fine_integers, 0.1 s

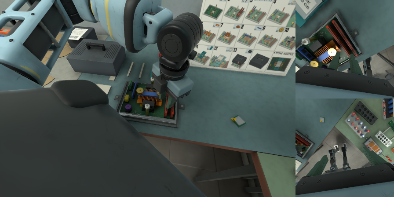R 386 -192 317, 0 0 -100, 0 -100 0, 110. L 409 167 68, -1 0 -100, -24 -97 0, 30. Base. Head 43 54. Camera 197 49 399, 43 40 -81, 69 -73 0
38620,-19227,31670,-31411,-6,-6,11000,40884,16658,6767,-31156,3813,224,3042,0,0,0,7550,9410

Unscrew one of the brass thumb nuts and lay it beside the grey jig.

38720,-19173,31612,-31412,-1,17,11000,42744,16997,6666,-31142,3847,83,3140,18,-10,-2,7545,9407
